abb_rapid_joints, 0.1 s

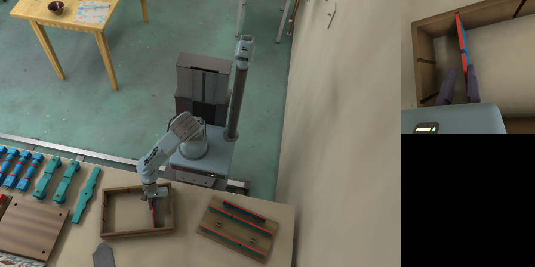R joints -13 28 -48 141 -53 -63 -128, 474 -98 48, 67 23 -70, 32 -95 0, 22. Torso joints 399. Base. Camera 966 218 1554, -52 -10 -85, -22 98 1
MoveAbsJ [-12.6,27.9,-47.6,140.8,-53.2,-62.7,-127.5], vmax, fine, tool0;
g_MoveTo 22.0;
Set_torso [398.9];
Set_base [0.0,0.0,0.0];

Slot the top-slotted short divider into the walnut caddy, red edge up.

MoveAbsJ [-13.9,26.3,-49.2,140.2,-55.9,-61.5,-125.5], vmax, fine, tool0;
Set_base [0.0,-0.1,0.0];
